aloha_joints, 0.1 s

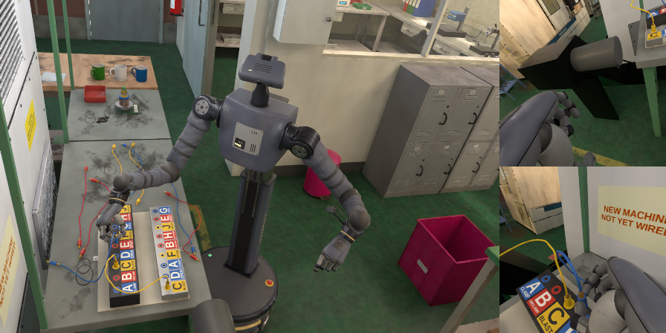R joints 26 13 2 88 31 -62 30, 674 -222 127, 28 60 -75, 94 -34 7, 3, tips 19 34 107, 19 57 108, 6 46 63, -10 43 56, -22 42 51. L joints -20 43 42 114 75 -76 -16, 399 461 153, 9 -19 -98, -98 17 -12, 36, tips 15 -12 111, 15 -82 112, 6 -43 74, -10 -40 66, -21 -39 60. Torso joints 782. Base. Camera 1509 534 1237, -78 -28 -55, -42 89 14
[-0.353, 0.757, 0.731, 1.984, 1.303, -1.332, -0.272, 0.37, 0.015, -0.012, 0.111, 0.015, -0.082, 0.112, 0.006, -0.043, 0.074, -0.010, -0.040, 0.066, -0.021, -0.039, 0.060, 0.451, 0.220, 0.030, 1.543, 0.549, -1.080, 0.524, 0.03, 0.019, 0.034, 0.107, 0.019, 0.057, 0.108, 0.006, 0.046, 0.063, -0.010, 0.043, 0.056, -0.022, 0.042, 0.051, 0.782, 0.000, 0.000, 0.000]

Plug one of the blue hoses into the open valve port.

[-0.354, 0.755, 0.731, 1.984, 1.303, -1.331, -0.275, 0.37, 0.015, -0.012, 0.111, 0.015, -0.082, 0.112, 0.006, -0.043, 0.074, -0.010, -0.041, 0.066, -0.021, -0.039, 0.060, 0.447, 0.223, 0.018, 1.452, 0.591, -1.024, 0.504, 0.00, 0.022, 0.058, 0.091, 0.023, 0.035, 0.092, 0.006, 0.046, 0.063, -0.010, 0.043, 0.056, -0.022, 0.042, 0.051, 0.783, 0.000, 0.000, 0.000]
